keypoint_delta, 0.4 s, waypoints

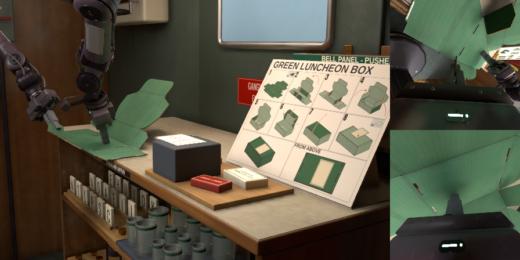R -273 294 1438, 11 92 38, -39 -32 87, 0. L -452 275 1539, 55 69 -48, 68 -70 -22, 2. Base. Camera 1161, 0 18 98, 100 0 0

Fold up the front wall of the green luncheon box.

R500505499501502496497499503 L523510530471495466470480452 B500500500
